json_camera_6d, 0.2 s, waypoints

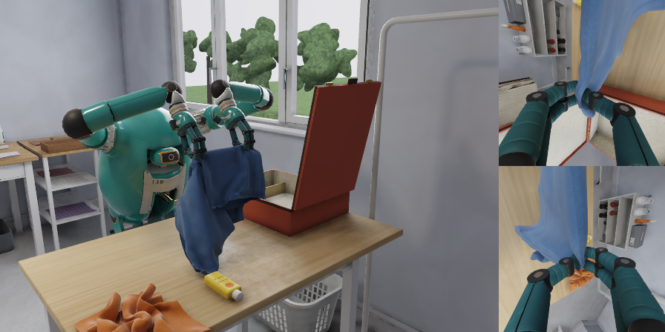R -162 -30 1289, 39 89 -22, 53 -42 -74, 0, tips 0 -8 144, 12 8 146, -12 8 146. L -10 -63 1410, 40 89 -23, -52 42 74, 0, tips 0 5 143, 12 -10 146, -12 -9 145. Base. Camera 624, -1 -97 -25
{"right": {"position": [-0.162, -0.030, 1.289], "rotation": [0.750, -0.171, 0.639, 0.533, -0.416, -0.737], "gripper": 0.000, "thumb": [0.000, -0.008, 0.144], "index": [0.012, 0.008, 0.146], "middle": [-0.012, 0.008, 0.146]}, "left": {"position": [-0.010, -0.063, 1.410], "rotation": [-0.757, 0.176, -0.629, -0.519, 0.423, 0.743], "gripper": 0.000, "thumb": [0.000, 0.005, 0.143], "index": [0.012, -0.010, 0.146], "middle": [-0.012, -0.009, 0.145]}, "base": [0.000, 0.000, 0.000]}

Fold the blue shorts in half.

{"right": {"position": [-0.214, -0.035, 1.332], "rotation": [0.750, -0.172, 0.639, 0.564, -0.338, -0.753], "gripper": 0.000, "thumb": [0.000, 0.017, 0.129], "index": [0.012, -0.011, 0.136], "middle": [-0.012, -0.012, 0.136]}, "left": {"position": [-0.062, -0.069, 1.453], "rotation": [-0.753, 0.171, -0.635, -0.560, 0.341, 0.755], "gripper": 0.000, "thumb": [0.000, -0.016, 0.130], "index": [0.012, 0.009, 0.136], "middle": [-0.012, 0.009, 0.136]}, "base": [0.000, 0.000, -0.001]}
